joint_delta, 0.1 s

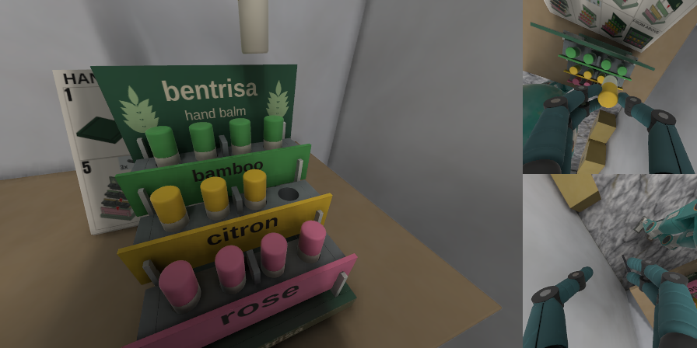R joints 121 119 -92 129 -66 98 90, 270 -399 342, 0 0 -100, -58 82 0, 48, tips 0 -33 145, 12 32 146, -12 32 147. L joints 116 85 -77 125 -59 92 56, 328 221 366, -1 -3 -100, 99 -17 -1, 20, tips 0 18 145, 12 -19 146, -12 -18 147. Torso joints 478. Base. Head 44 33. Camera 172 62 291, 60 58 -55, 69 -72 0

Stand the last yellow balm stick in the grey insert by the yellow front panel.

R500499500500501500501501t500500500i500501500m500500500 L467432472528447425470486t500490496i500509497m500508498 B500500500 E499500
